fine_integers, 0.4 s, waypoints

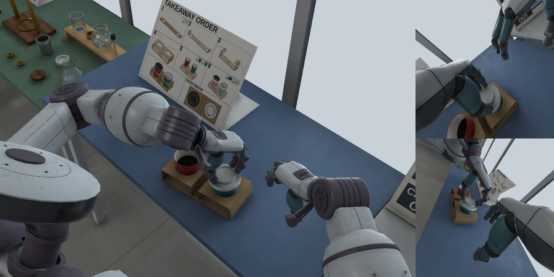R 633 -243 148, 9 15 -98, 52 83 18, 94, tips 21 1 153, 30 115 154, 6 115 155. L 636 -68 122, 3 -2 -100, -96 29 -3, 50, tips 21 -20 153, 30 -90 155, 6 -92 155. Base. Camera 9 -501 1067, 54 42 -73, 62 -79 0
63281,-24279,14802,8537,29634,2638,9416,2090,64,15326,3025,11495,15446,582,11546,15476,63574,-6765,12189,-18622,25129,-461,5037,2138,-2031,15306,2989,-9026,15500,565,-9190,15467,0,0,0

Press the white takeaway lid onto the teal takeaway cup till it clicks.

63277,-24282,14787,8537,29632,2637,9415,2096,74,15329,3025,11515,15444,584,11566,15477,63581,-6774,12686,-18612,25116,-480,4649,2155,-2189,15299,2987,-8757,15495,573,-9096,15448,0,2,0
